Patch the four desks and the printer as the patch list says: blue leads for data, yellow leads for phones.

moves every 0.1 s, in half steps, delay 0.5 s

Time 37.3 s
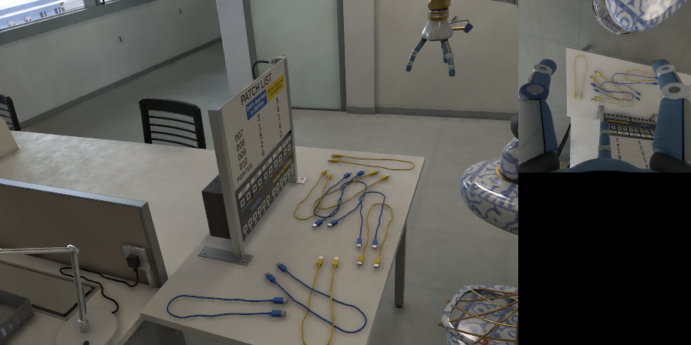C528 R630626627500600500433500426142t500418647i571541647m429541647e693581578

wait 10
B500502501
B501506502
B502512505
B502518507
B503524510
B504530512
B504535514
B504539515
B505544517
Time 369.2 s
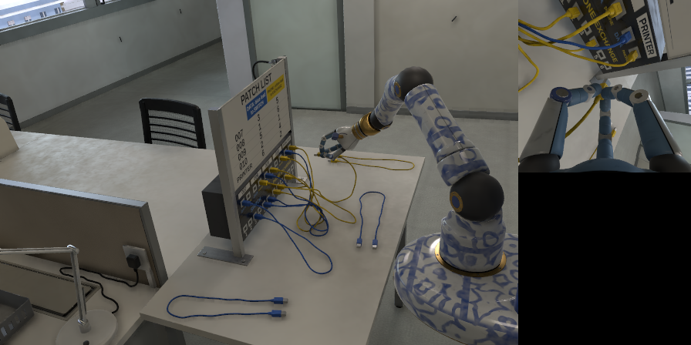C528 R535697635424556534509458590005t500487644i503501640m488508645e589613549

R473530513501500502500t498514493i505501503m516481486
R476526511t498514493
R481520509t498516491i503501502
R486514506t499513493i492497494m514485489
R493508502t499509496i495499497m510488493
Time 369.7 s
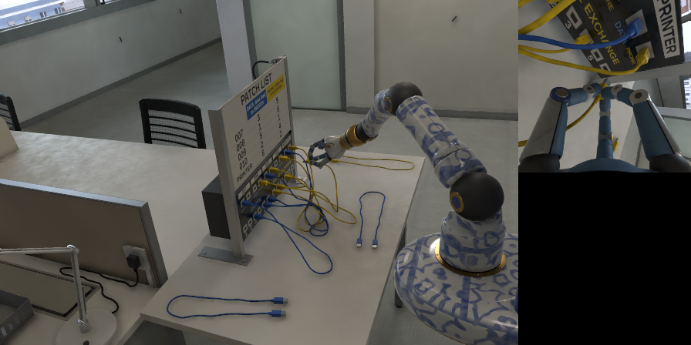C528 R525707641424554537513457589005t500486644i503501641m488508645e585624554

Rt499508496i500502500m508488493
Rt499511494i500501500m511485490
Rt499514492i498499498m514484488
Rt499512494i495497497m513486490
Rt499510495i501500500m510487492
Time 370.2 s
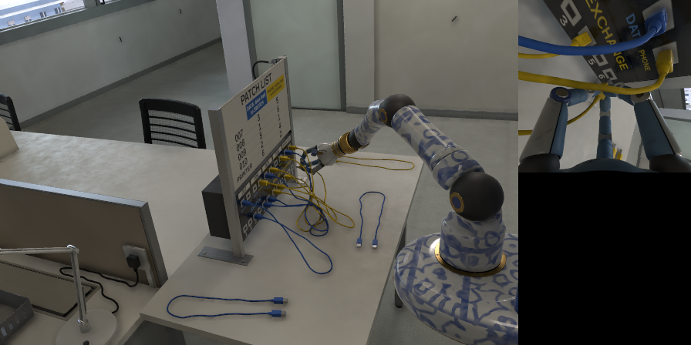C528 R519714644423553537513457589007t500486644i506502642m488508645e582633556

Rt499513493i497498498m513484489
R498500501t499514492i496497497m515483488
R497500503t499514492i495497497
R495500503t499514492
R496500501502500501500t499514492i496498498
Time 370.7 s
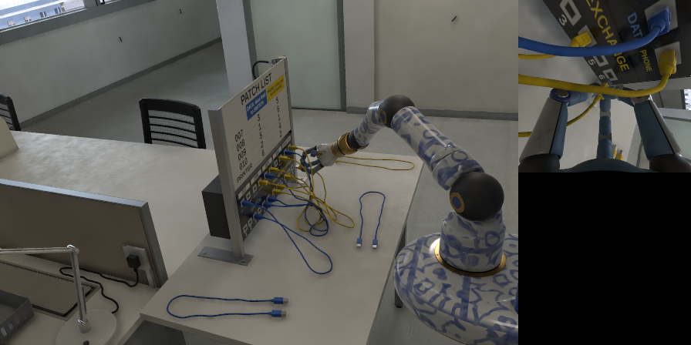C528 R519714644424553537514457589006t500486645i503502640m488508645e582633557

R496498501
R498498501
hold
hold
R496500499
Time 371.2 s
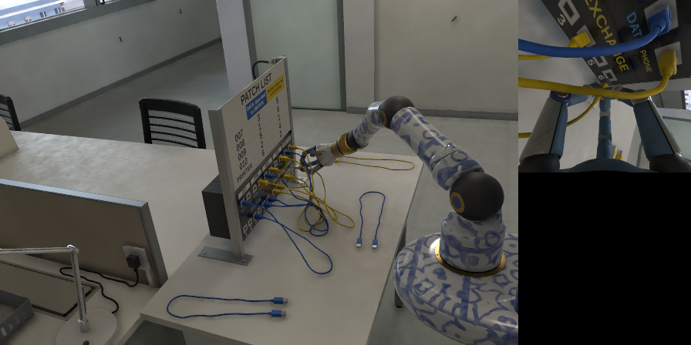C528 R518714644424553537514457589005t500486644i503501640m488508645e582634557

R492502498498500499500
R492502500
R491500502
R491498503
R490498505
R493500504t499515492i498497498m515483488
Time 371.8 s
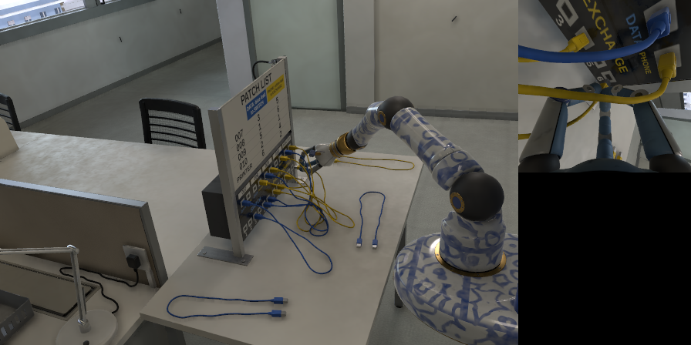C528 R517714644423552538514456589005t500486644i502501640m488508645e581634557

R493500502
R493500502t499517491i495496497m517482486
Rt499519489i493495495m520481483
Rt499521488i491494493m523480481
Rt499521487
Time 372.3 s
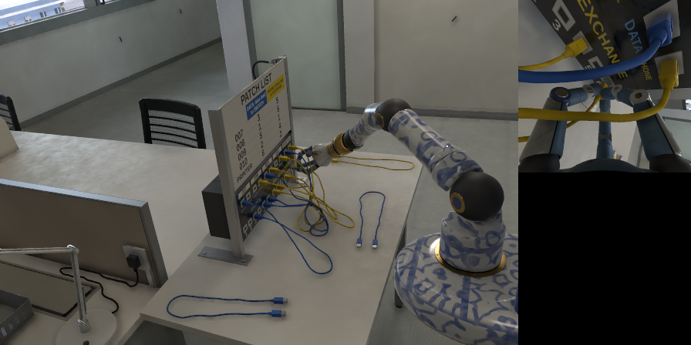C528 R515714645424553537514457589005t500486644i502501640m488508645e580635557

Rt499521487
R489502503t499521487
R486502506t499520488
R486502506t499520488
R486500504t499520488i492494494
Rt499520488
Rt499519488
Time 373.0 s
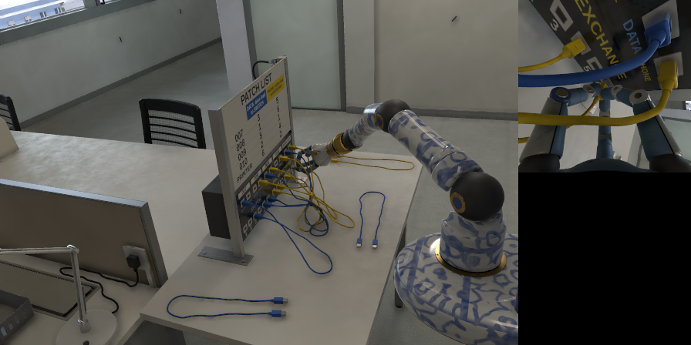C528 R514714645424553537514457589004t500486644i502501640m488507645e580636557

R487502502t499519489
R486502504t499520488
Rt499520488i493494495
R484502504t499520488
Rt499520488
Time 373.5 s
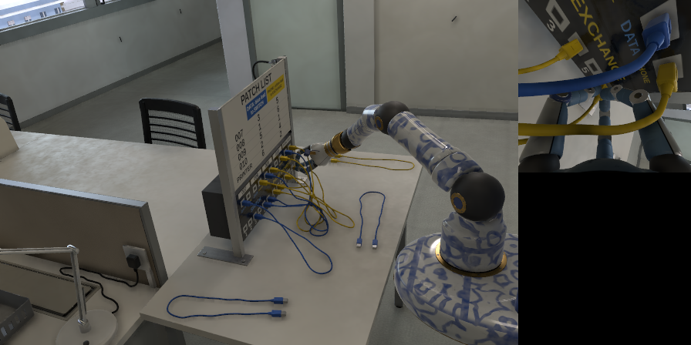C528 R513714646424553537514457589004t500486644i502500639m488507645e579637557

Rt499520488
Rt499520488i494495495m523480480
Rt498520488
R487502502t499515492i495496497m519486487
R489502501t500505497i498499499m506494496
R494502498t500499500i501500500m499500500
R497502497m499500500
R501502498499500502500
R510500495
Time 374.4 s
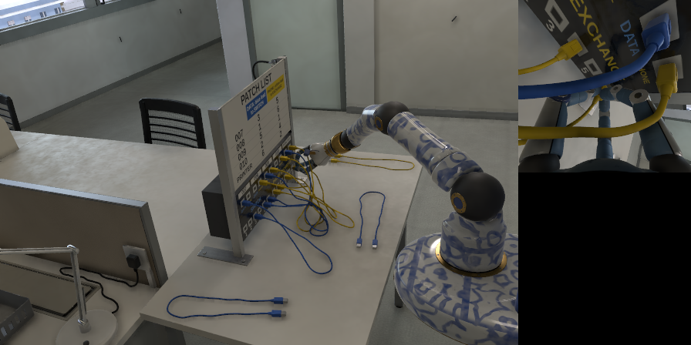C528 R513714646424553537514457589004t500486644i502500639m488507645e579637557

R518502489501500502500
R522502488503498505500
R524504490502496507500m502498499
R514506494502496507500i504503502m499500500
R505506497503498505500t500499501i509506505m498501501
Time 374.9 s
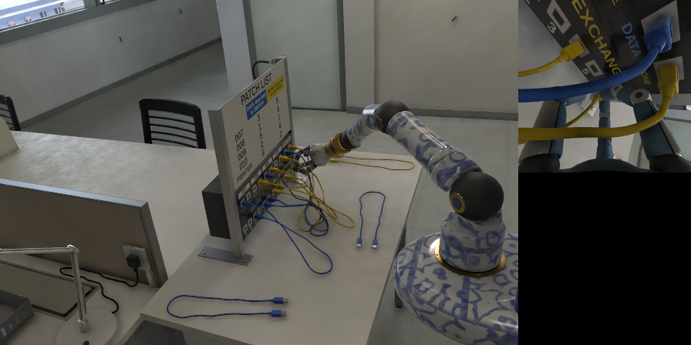C528 R513714645423553537514457589008t500484645i502500639m486508646e579637557

Rt500498502i511507506m497502501
Rt500497502i510506505
Ri506504503
Ri504503502
Rt500502500i500501501m501499500
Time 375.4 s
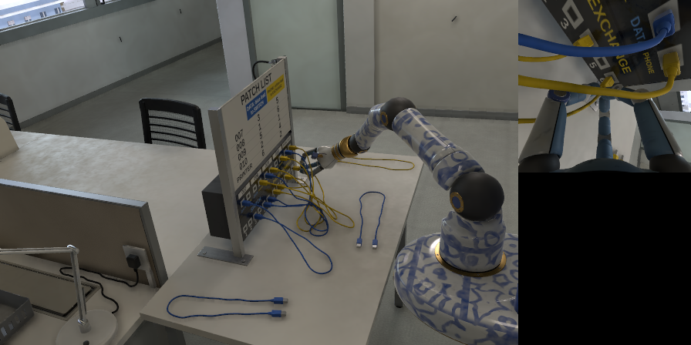C528 R518715643420548536514456589008t500484644i504501640m486507645e583635558

Rt500505500i497499501m503498500
hold
Rt500504500i496498500m504498500
Rt500504500i496498500m504498500
hold
Rt500503499i496498498m503499499
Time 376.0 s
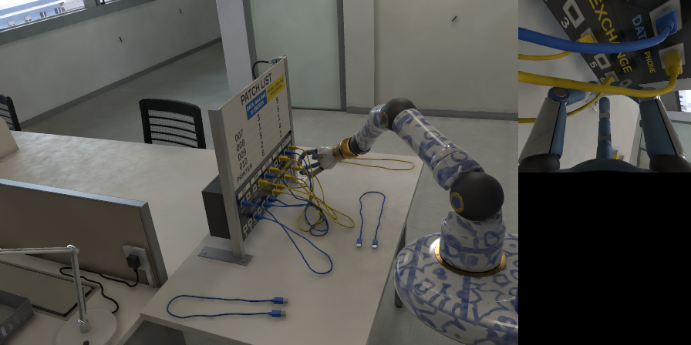C528 R518715643420547537514456589021t500482646i515509646m484509646e584636558

Rt500508496i490494494m509495495
Rt500512494i485491491m515492491
Rt500509495i490494494m511493493
R498500501t500505498i496498498m506496497
R495500503t500503499i498499499m504497498
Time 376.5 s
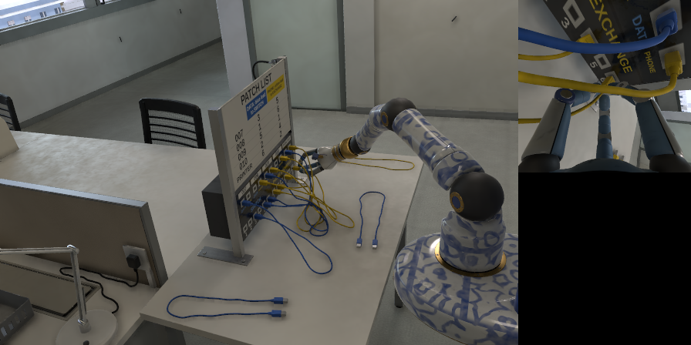C528 R518716643420548537514456589009t500488647i510506647m489506646e584636558

R491500503
R488500505
R486500504i498499499
R484500506
R484500506t500506497i496498498m508496496
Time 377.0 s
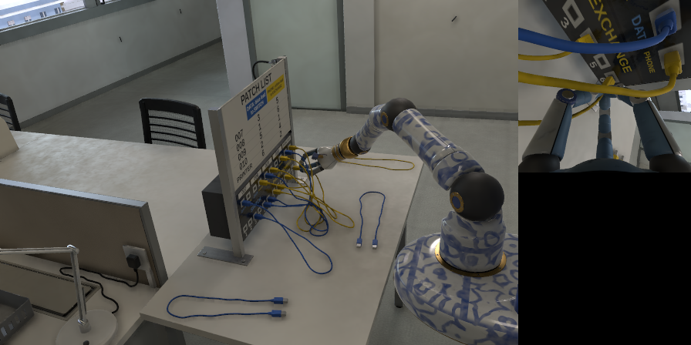C528 R518715643420547537514456589001t500491646i505503644m491505645e583636558

R486500504
R486500504
Rt500505498i501500501m506498497
R484500504501498502500
hold
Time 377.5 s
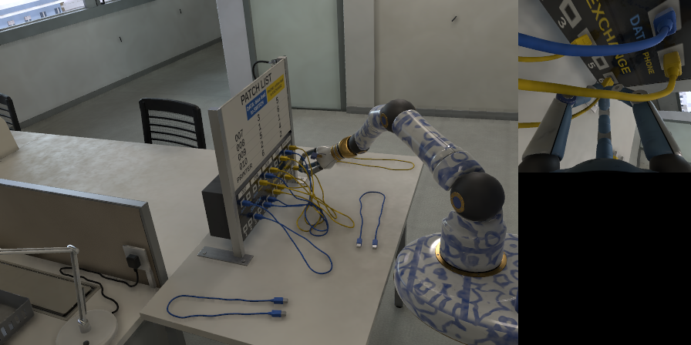C528 R517715644420548537514456589001t500490646i503502642m490505646e583637558

hold
R484500504
R482500505
hold
R482500505
hold
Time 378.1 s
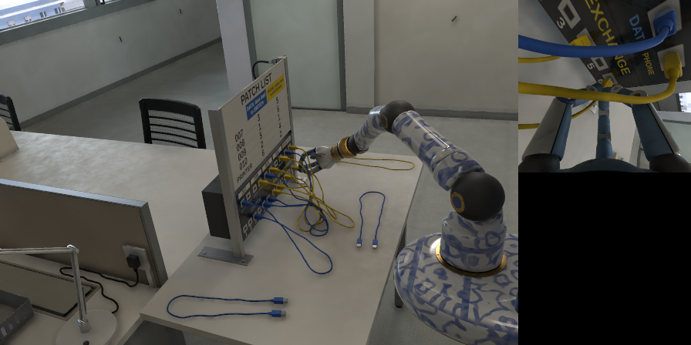C528 R516715644420547536514456589001t500489646i502501641m489505645e583637558

hold
R479502506
R477502506
R477502506
R475502507
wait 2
R487502500t500505498
R492502498t500500499i506503503m503500499
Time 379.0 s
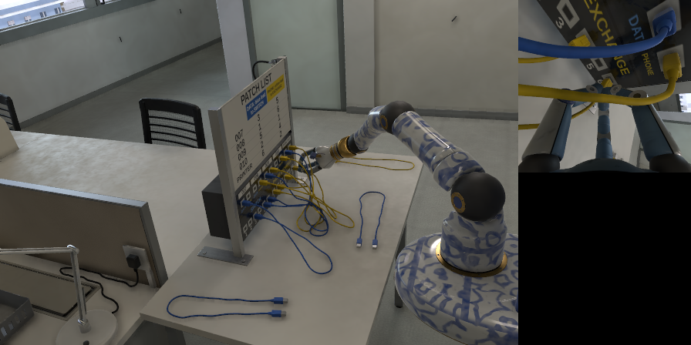C528 R516715645420547536514456589001t500489646i502501641m489505645e582638558

R496502499t500492500i514508505m495504501
R499502498t500486501i519510505m490506501
R501502496500500500500t500486501i520511506m489506501
R503498497i522511506
R512490495t500497500i510505502
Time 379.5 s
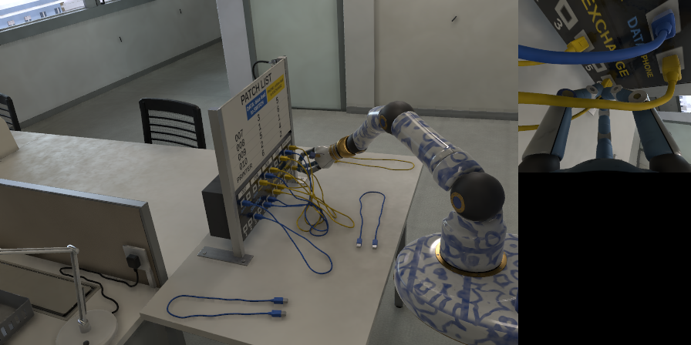C528 R515715645420547536514456589001t500490646i502502641m489506646e582638558

R521480492499500498500i502501500
R533468487497500495500
R544456480496500493500i498499500
R558442474495498490500
R569432466495496488500
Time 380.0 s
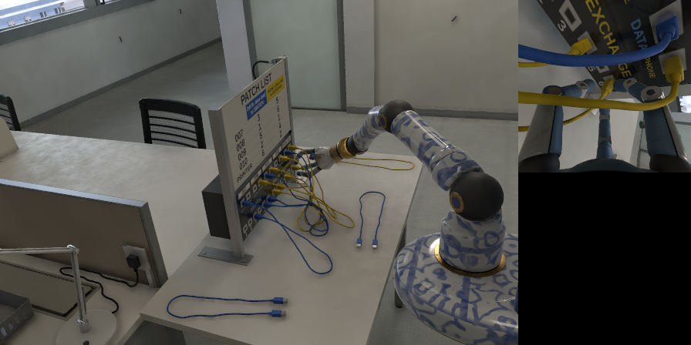C528 R516715644420547536514456589035t500475647i523513647m479512646e582637558

R575438454495486488500
R573452438495474488500
R555482427497458491500
R539506420497446495500
R530520421497440497500
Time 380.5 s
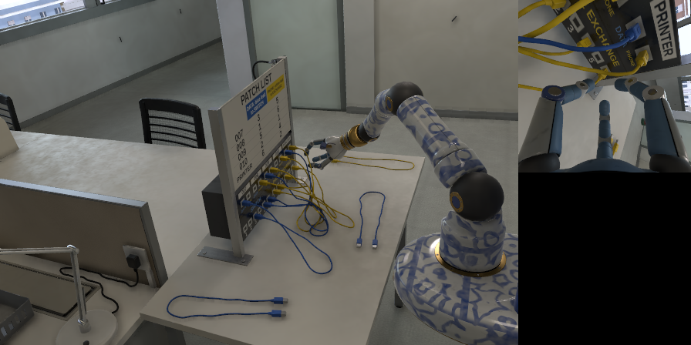C528 R530702638423554535511458590035t500475647i522513647m478513647e587619552

R527524418499438498500
R525526418499438498500e513528519
R525526418499438498500
R527524418498438499500
R525524418498440499500
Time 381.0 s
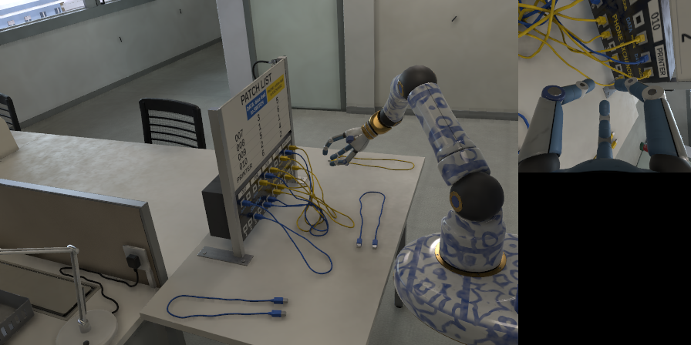C528 R543698620420559508479459589035t500475647i522513647m478513647e592611549

R523524417501440498500
R521524416501438498500
R521524416499440498500
R523526417499440498500
R521528416501440498500e471502493
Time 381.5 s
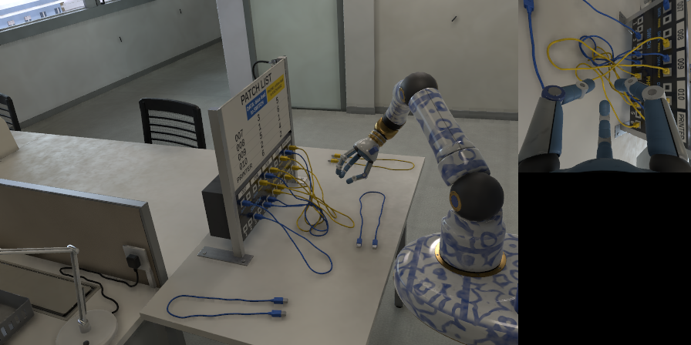C528 R551704595430560461432460561035t500475647i522513647m478513647e594618553

R518534418501442498500e469502493
R512548433501456498500e470512497
R505562449501472498500
R500560466500486500500
R498544480
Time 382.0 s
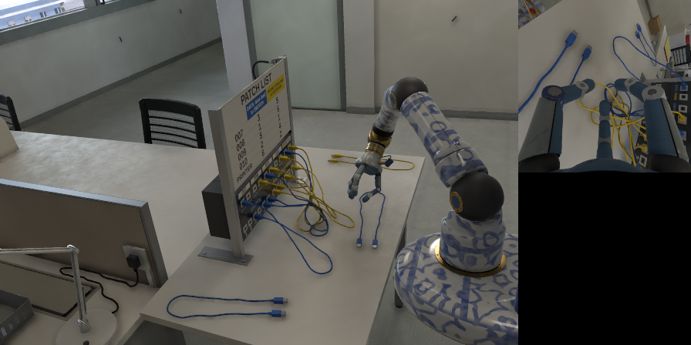C528 R558710574457561433411460521035t500475647i522513647m478513647e589620553

R498524493e485516502
Re488506498
R500500500501500498500
hold
R497502495t500502500i498499500m502499500
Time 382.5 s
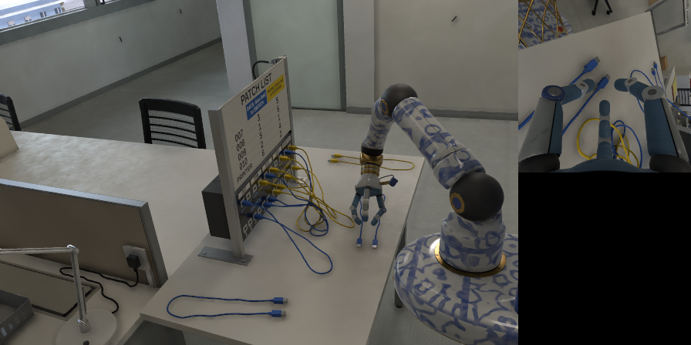C528 R560724559477561424408460496035t500475647i522513647m478513647e582624553

R476514474500496500500t500504498i495497498m504497498
R458524454500494500500t500501500i499499500m502499500
R462530459
R482530478m499501501
R494524492
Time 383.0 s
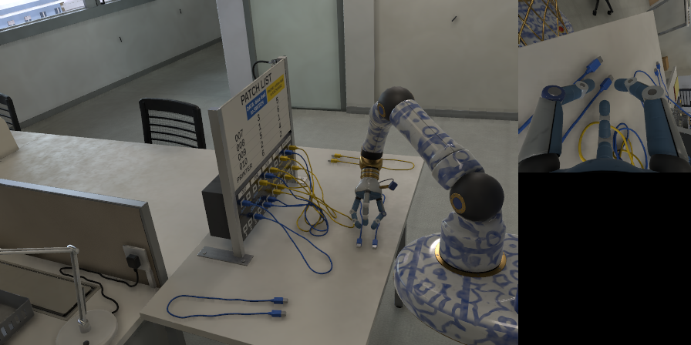C528 R560725559477561424408461496035t500475647i522512647m478513647e580626553

R499516498
R498512499502500501500
R498510501
Rt500495502m498498501
Rt500494503m497498501
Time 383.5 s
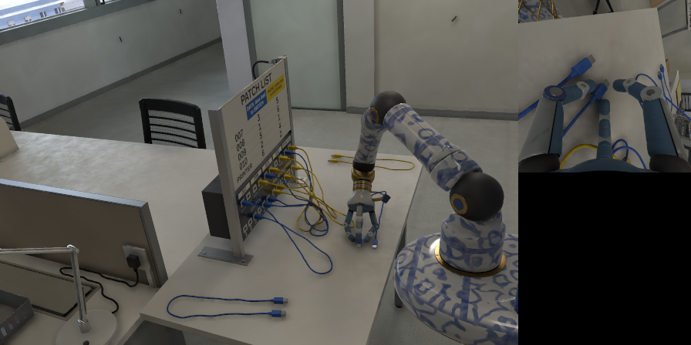C528 R553732551480561423408461493031t500477646i520511647m480512646e575627552

Rt500497503i497499500m499497501
R498506501t500504502i492496500m505495501
R498502501t500506502i491495500m506494501
R498502499t500506497i488493494m510491494
Rt500515492i479488486m521486486
R500502500t500521487i475485480m527482478
R500502500t500515492i488493492m517486488
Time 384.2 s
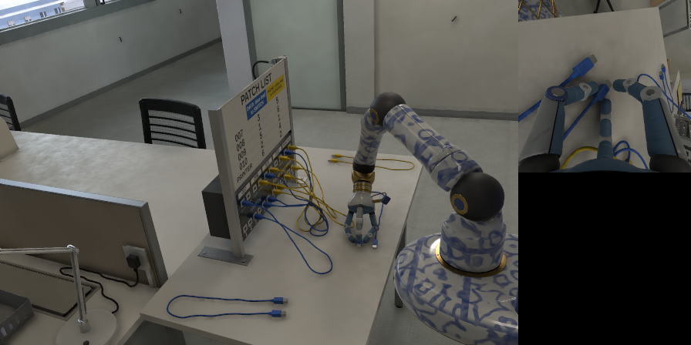C528 R554733551480561424408461493026t500482645i519511647m482513646e574628552

Ri493496496
Rt500516491i492495496m520484485
R500502500t500518489i490493493m523482482
Rt500519488i488493492m524481480
hold
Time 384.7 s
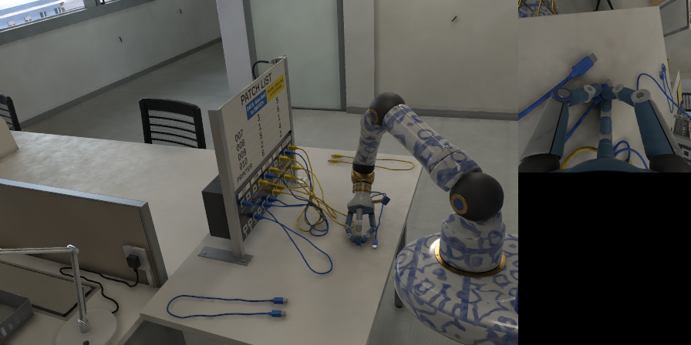C528 R553733551480561424408461493005t500487645i503502640m489509645e574629552

Ri489493493m524481481
hold
R500498500
R500490500e506490500
R502476501m523480480e508478494
R502464501t500514492i496497497m517483486e505472489
R500460500t500513493i498498499m515483488e503472489
R500462500e505472489
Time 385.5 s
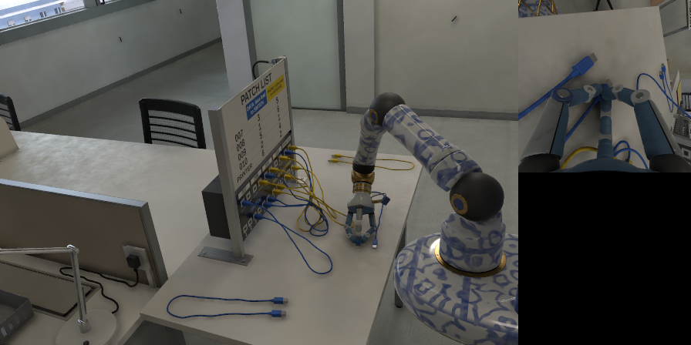C528 R553733551479561424408461493005t500487645i503502639m489509646e574629552

R500476500
hold
hold
hold
R501484502
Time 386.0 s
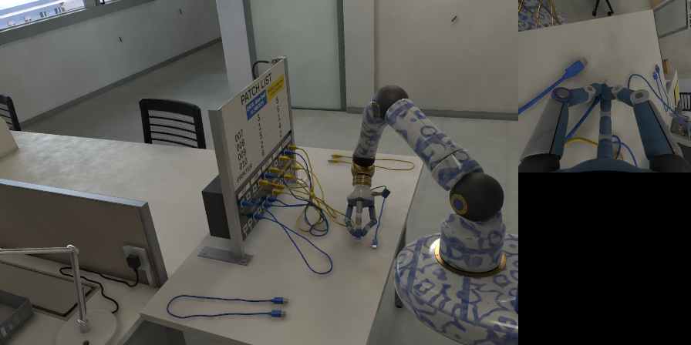C528 R553726551479562424408461493005t500487645i503501640m488509646e575623550

R502466507500502500500t499515492i498498500m515482487
R497450518500510500500
R490440533498524499500
R481444549498542501500
R474454557497556503500t499516491i497498498m517481486
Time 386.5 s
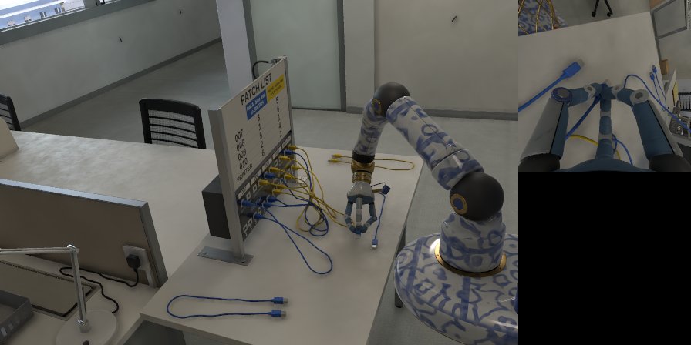C528 R553723551480562424408461493005t500487645i503501640m488509646e576620549

R471460560497562503500t499519489i495496496m519480483
R469462562497564503500t499521487i492495494m522479480e534470491
R467462561497564503500t499522486i491494493m523478479e531466486
R467462561499566504500t499522486
R467462561499566504500t499522486i492495494
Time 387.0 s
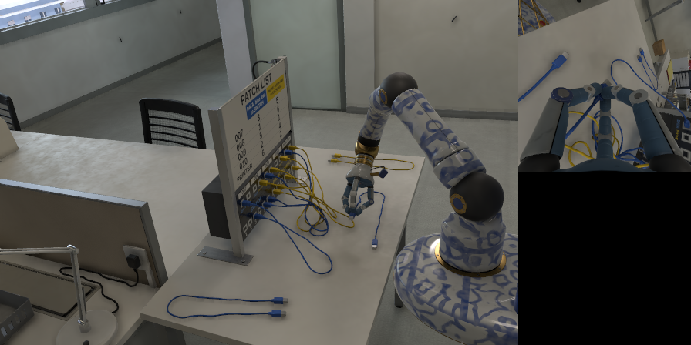C528 R550710560462561430409461514005t500486645i503501641m488508646e580614547

R468462559499564504500
R466462559501566502500
R466462559501566502500
R464462558501566504500
R461464559501564504500t499522486i493495495m523477478
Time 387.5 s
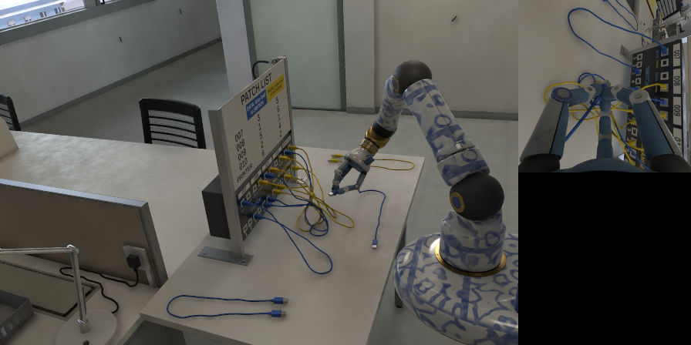C528 R540700577428559462434460563004t500487645i503501640m488508646e587606544

R447476559501558504500
R430488560503550505500t499522486
R424508552503532505500t499521487i494496496m523477479
R426522538503514503500t499521487
R437524529503506503500t499522486m523477478
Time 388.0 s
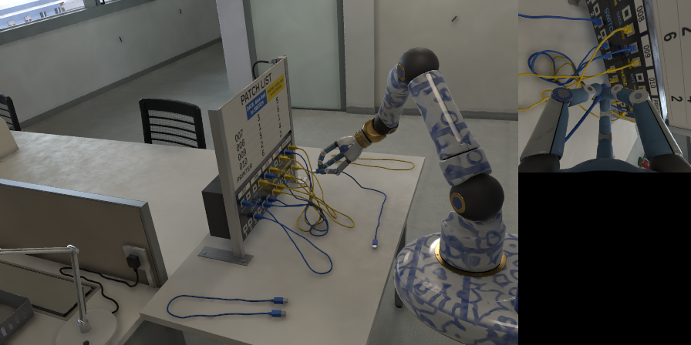C528 R530689594418556509482459589004t500487645i503501640m488508646e588596534

R450520520503502503500t499522486
R467514513t499521486i495496496
R479510508501500502500t499521487i495496497m523476478
R489506503t499516491i502500501m517479484
Rt499514492i503501502m515480486
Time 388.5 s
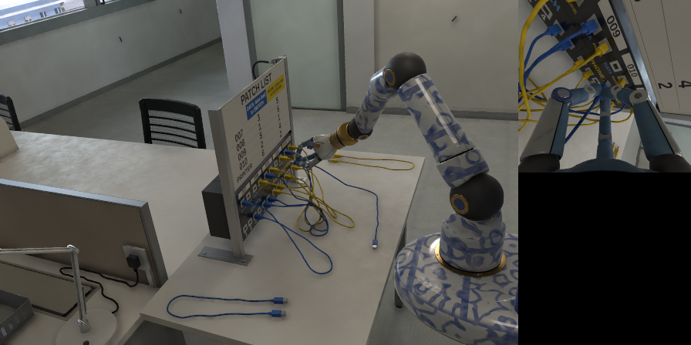C528 R512690609422553534511458590004t500487645i503501641m488508646e580597533

Rt498516491m516480485
Rt498517490
Rt498517490i500499500
Rt499510495i505502502m510487492
R498500501t499510495
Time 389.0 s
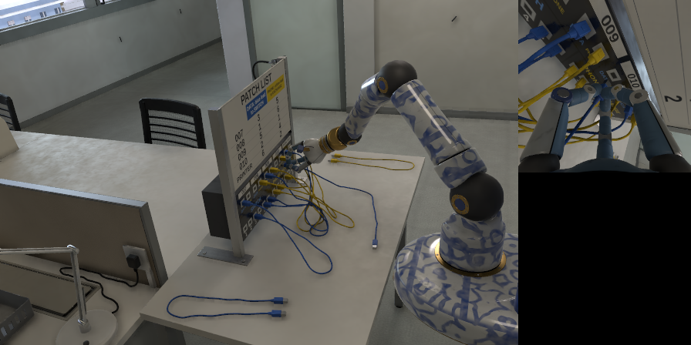C528 R505693612422551535512457589005t500487645i503501641m488508646e576603536

Rt499510495i496499497m511487492
R496500501t499510495
R496498501
R495498503t499510495i501501501m509486492
R497500503t499512494i499500500m512484490
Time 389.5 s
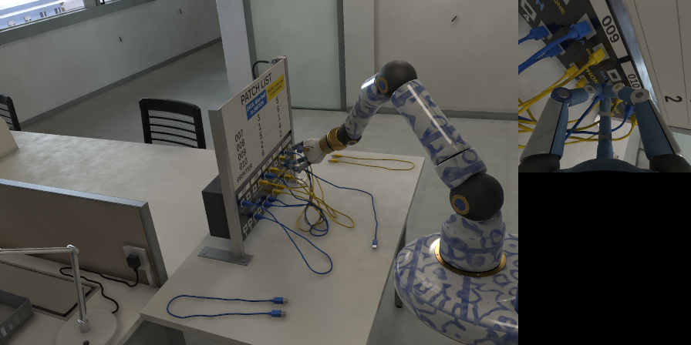C528 R505693612422551535512457589008t500487645i507502643m488509646e576603536

Rt499514492i496498497m514483488
Rt499515492i494496496m516482487
Rt499515492
Rt499515492
Rt499515492
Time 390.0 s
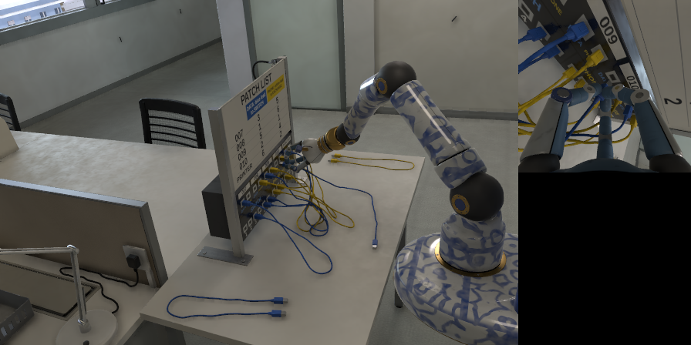C528 R504693612422551535512457589006t500486645i504502641m488509646e575603536

R498498499
R491496502498502493500
R486494506497502489500t499515492i497497498
R488496507t499515492
R489498507499502498500t499515492
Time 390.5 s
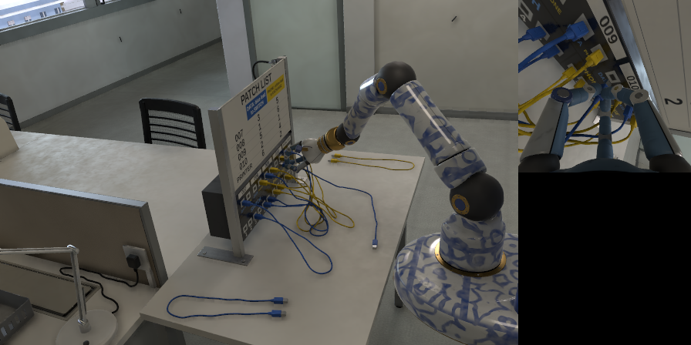C528 R504693612422551535512457589005t500487645i503501640m488508646e575603537

R490500505t499516492
R491498503t499516491m515483487
R493498504t499516491
R493500504t499517490i496496497m517482486
Rt499519489i494495495m519481484
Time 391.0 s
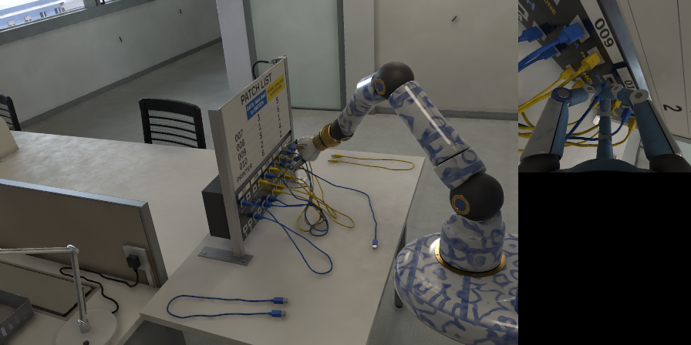C528 R501692613425556535511457590005t500486645i503501640m488508646e574603536

Rt499521487i491494493m522480481
Rt499522486i490493493m523479480
Rt499522486i491493493
R495500503t499521487
R491500503t499521487
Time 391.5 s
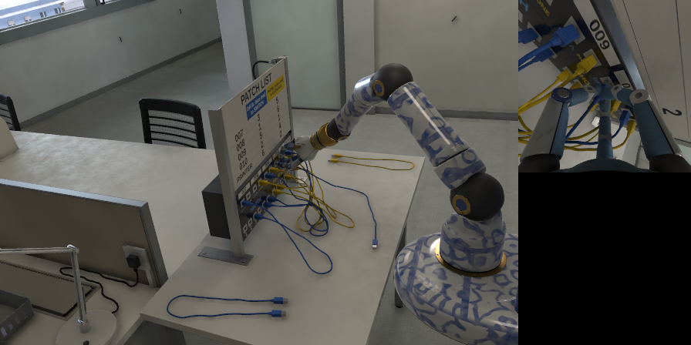C528 R500692614425556535511458590005t500487645i502501640m488508646e573604536

R486502504t499520488
R486502504t499521487
R488500505t498521487
R488502505t498520488i492493494
Rt498520488
R488504505t498520488
Rt498520487
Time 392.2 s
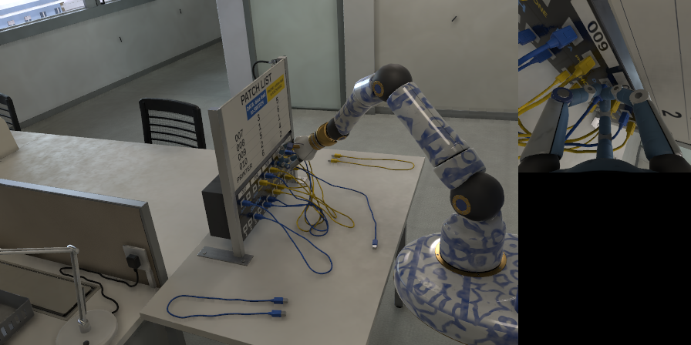C528 R499692615425556536511458590004t500487645i502501639m488508645e573605536

R486502504t498521487
Rt498521488i493494495
Rt498521488
Rt498521488
Rt498521488
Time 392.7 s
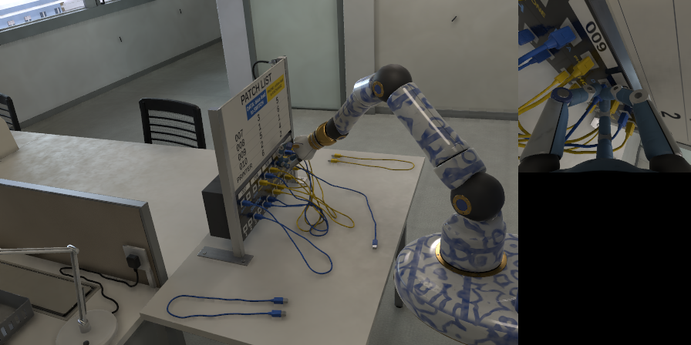C528 R498692615425556536511458590004t500486645i502500639m487507645e572605536

Rt498521488i494494495
R489504503t499516491i495495496m519486486
R491504502t500506498i498498499m507494497
R496504501t500499500i501500500m499500500
R498504499t500499500i501501500m499500500
R501502496t500499499
R511502493501498502500i501501500
R521500492503498505500
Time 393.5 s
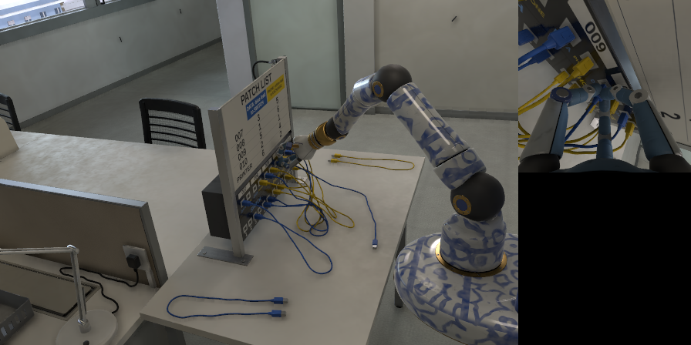C528 R498692615425556536511458590005t500486645i502500639m487508645e572605536

R526502491502498507500
R522506488503498509500t500501500
R515508492503500511500t500500501i506504504m499500500
R505506497503500509500t500498502i510506506m498501501
Ri511507506
